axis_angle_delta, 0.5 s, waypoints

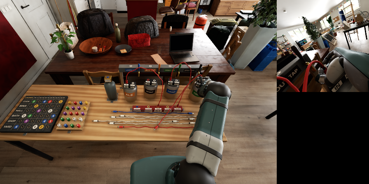R 785 -367 231, 91 16 -38, 17 -99 0, 10, tips 18 29 107, 18 65 108, 7 44 75. Base. Camera 18 172 949, 65 -1 -76, -1 -100 0

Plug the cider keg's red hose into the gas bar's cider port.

position: -18.2 7.4 2.0; rotation: -0.67 0.68 0.32 34.1; gripper: 1.4; thumb: 0.0 -0.3 0.0; index: 0.0 0.3 0.0; middle: 0.0 0.0 0.0
base: 0.0 0.0 0.0
